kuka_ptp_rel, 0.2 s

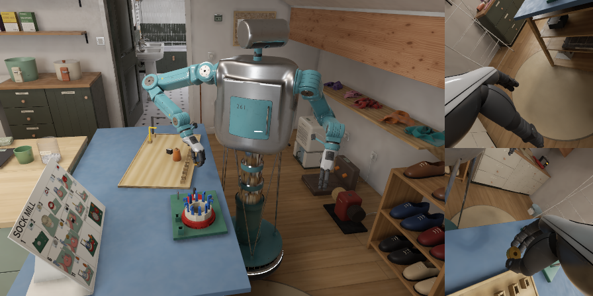R joints 29 78 -70 136 45 -34 4, 263 -211 88, 0 0 -100, 48 88 0, 21, tips 15 26 124, 24 63 125, 6 63 125. L joints -45 14 34 144 38 -73 -4, 191 365 90, -14 -3 -99, -99 -5 14, 96, tips 15 12 123, 21 -106 124, 4 -106 125. Torso joints 393. Base. Camera 1375 311 794, -84 -30 -45, -34 94 1

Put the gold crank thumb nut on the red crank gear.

R: PTP_REL {A1 10.21, A2 -7.30, A3 -4.31, A4 -3.98, A5 16.18, A6 -6.48, A7 -20.00}
R: GRIP(6.5)
L: PTP_REL {A1 -0.04, A2 -0.02, A3 0.02, A4 0.05, A5 0.00, A6 0.01, A7 0.00}
